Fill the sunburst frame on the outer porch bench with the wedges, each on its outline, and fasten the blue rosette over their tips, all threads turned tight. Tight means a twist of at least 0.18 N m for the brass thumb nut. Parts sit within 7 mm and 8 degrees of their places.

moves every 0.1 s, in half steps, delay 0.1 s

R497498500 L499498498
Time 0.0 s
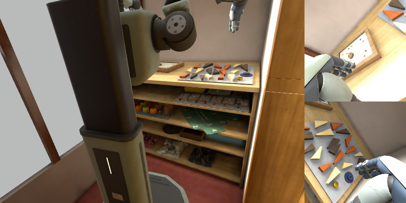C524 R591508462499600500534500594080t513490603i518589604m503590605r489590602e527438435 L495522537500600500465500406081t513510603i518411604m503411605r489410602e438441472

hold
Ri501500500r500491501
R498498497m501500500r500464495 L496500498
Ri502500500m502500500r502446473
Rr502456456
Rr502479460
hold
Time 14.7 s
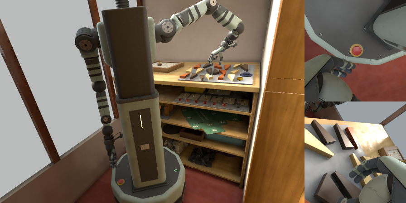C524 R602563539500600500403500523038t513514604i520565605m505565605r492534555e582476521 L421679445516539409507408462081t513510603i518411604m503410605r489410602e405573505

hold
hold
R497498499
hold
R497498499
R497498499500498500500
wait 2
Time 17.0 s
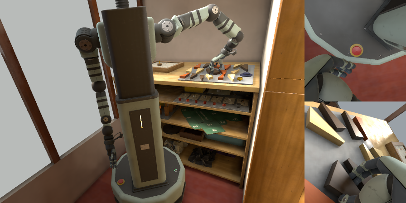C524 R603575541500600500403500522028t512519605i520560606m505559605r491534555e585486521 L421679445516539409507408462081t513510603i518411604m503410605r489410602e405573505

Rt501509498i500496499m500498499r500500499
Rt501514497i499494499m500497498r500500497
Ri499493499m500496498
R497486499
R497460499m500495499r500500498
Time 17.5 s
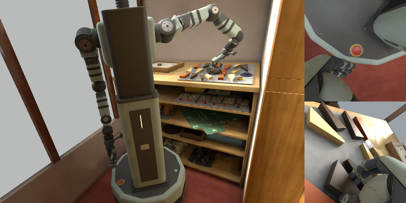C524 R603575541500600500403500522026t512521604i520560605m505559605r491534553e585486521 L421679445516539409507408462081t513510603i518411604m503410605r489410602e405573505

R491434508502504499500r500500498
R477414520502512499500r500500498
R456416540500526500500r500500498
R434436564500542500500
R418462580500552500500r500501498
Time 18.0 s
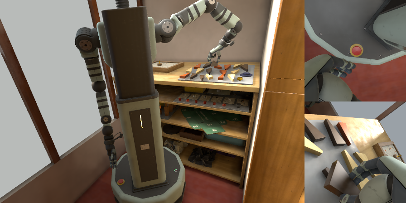C524 R599559545500600500405500532026t512521604i520560605m505558605r491534550e579472524 L421679445516539409507408462081t513510603i518411604m503410605r489410602e405573505

R412482589500556500500e434434537
R411494590500556500500
R409498589502556499500r500501498
R409498589502558499500
R409498589502558499500
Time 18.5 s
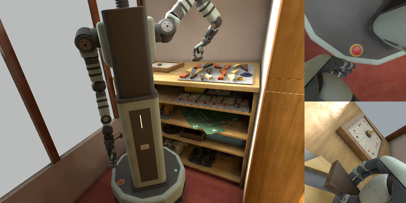C524 R576554568500600500432500573026t512521604i520560605m505558605r491535548e562455534 L421679445516539409507408462081t513510603i518411604m503410605r489410602e405572505

R409498589502556499500
R411498590502556499500
R411496590503558501500
R409496591503558501500
R408496590503558501500
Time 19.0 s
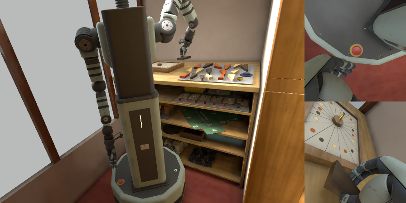C524 R553554592500600499478501597026t512521604i520560605m505558605r491536547e539448544 L421679445516539409507408462081t513510603i518411604m503410605r489410602e405572505

R406496591503558501500
R406496591503558501500
R409496591503558501500
R411498590503558501500
R411498590502558499500
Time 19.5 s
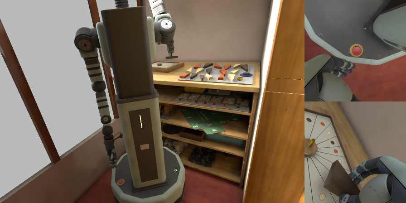C524 R528554616500600500529500596026t512521604i520560605m505558605r491536547e504453552 L421679445516539409507408462081t513510603i518411604m503410605r489410602e405572505

R414498588502558499500e447562529
R417500586503556501500
R426502578503552501500
R437510564500542500500
R446516553500536500500
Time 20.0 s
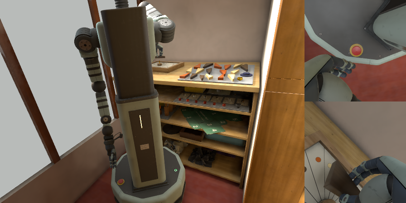C524 R506555639500600500572500570026t512521604i520560605m505558605r491536547e489470560 L421679445516539409507408462081t513510603i518411604m503410605r489410602e405572505

R459526540503526501500
R475538523503516501500
R489532509
R497516502500502500500
hold
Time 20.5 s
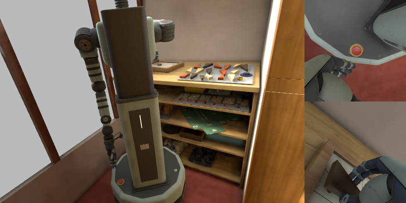C524 R496563649500600500585500553026t512521604i520560605m505558605r491536547e486494566 L421679445516539409507408462081t513510603i518411604m503410605r489410602e405572505

hold
hold
Rt502511498m499495498r500501500
hold
R504498495
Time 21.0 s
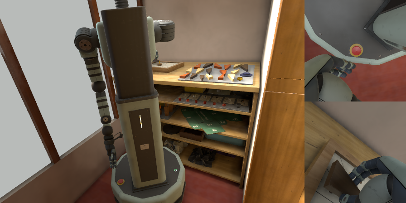C524 R496563649500600500585500553026t512520604i520560605m505558605r491536547e486495566 L421679445516539409507408462081t513510603i518411604m503410605r489410602e405572505

hold
hold
hold
R497504502504504502500
R493510507508506505500
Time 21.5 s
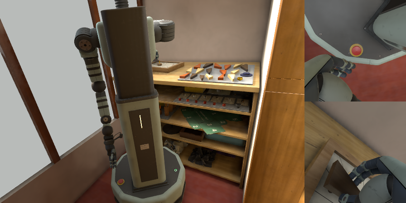C524 R496563649500600500585500552026t513520605i520560605m505558605r491536547e486494566 L421679445516539409507408462081t513510603i518411604m503410605r489410602e405572505

R498514504510504505500
R502514496512502507500
R505508490
R506504487
R505502490
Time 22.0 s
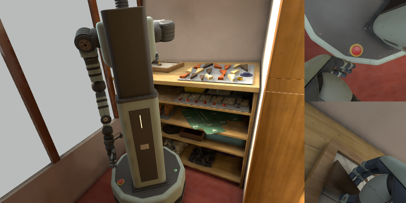C524 R496567649496600507587500550026t513520605i520560605m505558605r491536547e486494566 L421679445516539409507408462081t513510603i518411604m503410605r489410602e405572505

R505502492
R504504495498500497500t500512497i500494499
R501508497495500496500
R499514498492500495500
R500514500492500495500
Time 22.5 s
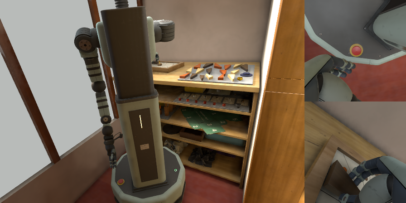C524 R496568648498600505587500550026t513521605i520560605m505558605r491536547e486494566 L421679445516539409507408462081t513510603i518411604m503410605r489410602e405572505

hold
R501500497497500499500
hold
hold
Rt501508498i499495499m500496498
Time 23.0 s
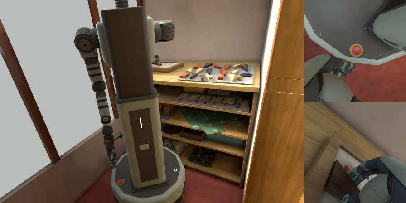C524 R496570649500600501587500550026t512521604i520560605m505558605r491536547e486500566 L421679445516539409507408462081t513510603i518411604m503410605r489410602e405572505

Rt500503500i500498500m500499500
Rt500499500i500501500m500501500
hold
Ri500501500m500501500
Rt500499500i500501500m500501500
Rt500497500i500503500m500503500
Rt500492500i500506500m500507500r500499502
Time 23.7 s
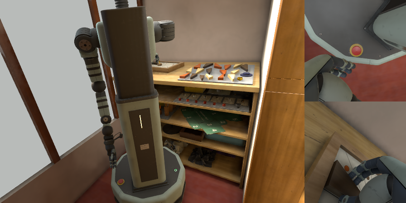C524 R496570649499600501587500550030t512518605i520562605m505560605r491536547e486500566 L421679445516539409507408462081t513510603i518411604m503410605r489410602e405572505

Rt501490500i500509500m500510500r500498505
Rt501491500i500509500m500509500r500498505
Ri500505500r500498505
Rr500499504
hold
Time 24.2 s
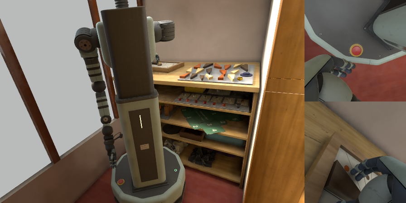C524 R496570649499600501587500550051t513508605i520572605m505571605r491534553e486500566 L421679445516539409507408462081t513510603i518411604m503410605r489410602e405572505

Rr500500502
R501494497
R502472496
R508448495500496500500
R533436484500484500500
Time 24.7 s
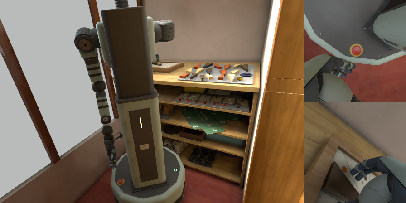C524 R496566649499600501587500550052t513507605i520572605m505571605r491533555e486498566 L421679445516539409507408462081t513510603i518411604m503410605r489410602e405572505

R558440472500472500500
R583454459500460500500e566376484
R604472448500446500500e594384480
R618488439497438499500
R620498435497438499500
